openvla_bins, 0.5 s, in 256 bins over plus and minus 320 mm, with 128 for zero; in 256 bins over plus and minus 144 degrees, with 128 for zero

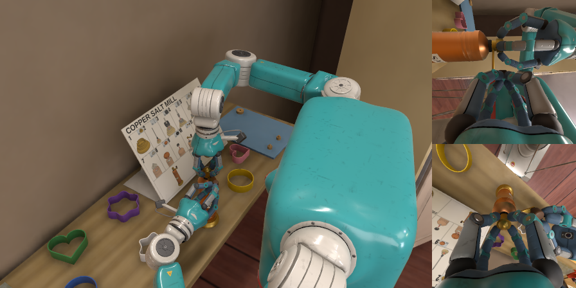R -24 70 1002, -1 78 62, -66 46 -60, 22, tips 0 -18 124, 17 0 124, 0 18 124, -19 0 123. L -11 116 951, 51 -59 62, -63 -75 -20, 6, tips 0 10 123, 10 0 124, 0 -10 123, -9 0 123. Base. Camera 1697, 1 -79 -62

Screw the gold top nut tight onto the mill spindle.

129 128 128 127 173 163 9 128 134 126 121 128 125 128 120 124 133 128 125 128 128 128 128 128 128 13 128 128 128 128 128 128 128 128 128 128 128 128 128 128 128
